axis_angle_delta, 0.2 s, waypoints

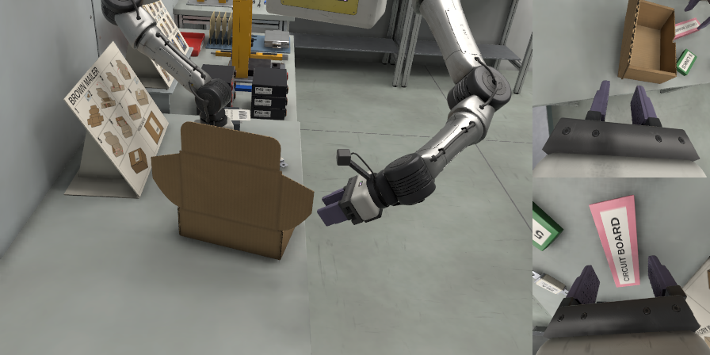R 367 -167 66, 0 0 -100, 62 -79 0, 77. L 601 207 163, 6 -79 -61, -100 -7 0, 35. Base. Camera 1438 373 762, -80 -29 -53, -37 93 5

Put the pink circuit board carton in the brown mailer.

right position: -0.5 -0.2 -4.0
left position: -0.1 0.0 0.0; rotation: 0.76 -0.19 0.62 0.2
base: 0.0 0.0 0.0
